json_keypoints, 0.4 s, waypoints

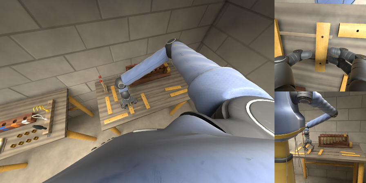R 508 -55 38, 1 -10 -99, -7 99 -10, 48, tips 0 -36 160, 15 35 162, -15 35 162. Base. Head -16 58. Camera 123 -24 928, 50 -14 -85, -28 -96 0
{"arm": {"points": [506.3, -43.0, 157.5, 510.0, -89.1, 41.6, 505.1, -21.1, 34.6], "thumb": [0.0, -36.0, 159.6], "index": [15.2, 35.1, 161.6], "middle": [-15.2, 34.9, 161.5]}, "base": [0.0, 0.0, 0.000], "head": [-0.279, 1.018]}

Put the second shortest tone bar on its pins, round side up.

{"arm": {"points": [507.1, -41.7, 133.5, 510.4, -80.5, 16.9, 506.5, -26.9, 11.4], "thumb": [0.0, -26.9, 156.1], "index": [15.2, 27.2, 158.7], "middle": [-15.2, 27.5, 158.6]}, "base": [0.0, -0.1, 0.000]}
